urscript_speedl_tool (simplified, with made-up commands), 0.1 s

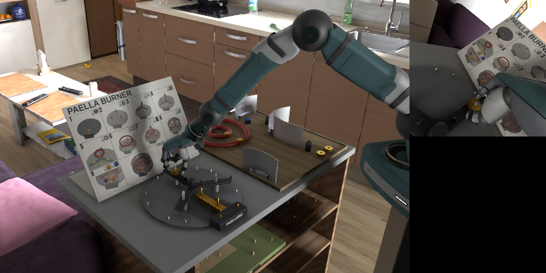R -87 687 1089, 0 100 0, -94 0 33, 17, tips 15 25 124, 15 70 125, 7 44 70. Base. Camera 751, 0 46 89, 100 -1 0

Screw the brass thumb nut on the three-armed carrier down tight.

speedl(in_tool([0.000, 0.000, 0.000, 0.00, 0.00, 0.00]), a=5)
rq_move(205)
set_thumb([-0.054, 0.014, 0.004])
set_index([0.055, -0.009, 0.000])
set_middle([0.000, 0.000, 0.000])
set_base([0.000, 0.000, 0.00])
